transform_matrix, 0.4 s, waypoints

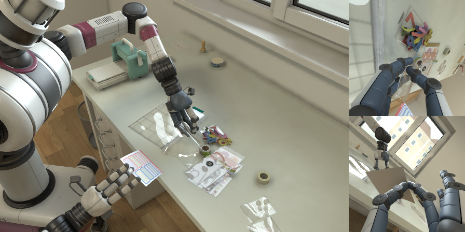R 508 -117 132, 63 71 31, 35 -62 70, 0, tips 0 -6 145, 23 78 145, 0 6 149, -23 78 145. L 651 167 54, 45 -35 -82, 74 -37 56, 0, tips 0 7 145, 23 4 145, 0 -9 148, -23 1 145. Camera 760 -662 835, -15 74 -65, 98 17 -3
right matrix: -0.693 0.349 0.630 0.508 0.334 -0.620 0.710 -0.117 0.639 0.703 0.314 0.132; gripper: 0.000; thumb: 0.000 -0.006 0.145; index: 0.023 0.078 0.145; middle: 0.000 0.006 0.149; ring: -0.023 0.078 0.145
left matrix: 0.503 0.740 0.446 0.651 0.859 -0.375 -0.348 0.167 -0.090 0.559 -0.824 0.054; gripper: 0.000; thumb: 0.000 0.007 0.145; index: 0.023 0.004 0.145; middle: 0.000 -0.009 0.148; ring: -0.023 0.001 0.145

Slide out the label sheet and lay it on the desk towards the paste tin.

right matrix: -0.691 0.362 0.626 0.508 0.332 -0.611 0.719 -0.117 0.642 0.705 0.301 0.133; gripper: 0.001; thumb: 0.000 0.019 0.130; index: 0.023 0.079 0.145; middle: 0.000 -0.035 0.119
left matrix: 0.503 0.743 0.442 0.651 0.860 -0.379 -0.341 0.167 -0.086 0.552 -0.830 0.054; gripper: 0.070; thumb: 0.000 0.052 0.148; index: 0.023 -0.047 0.150; middle: 0.000 -0.052 0.149; ring: -0.023 -0.047 0.150
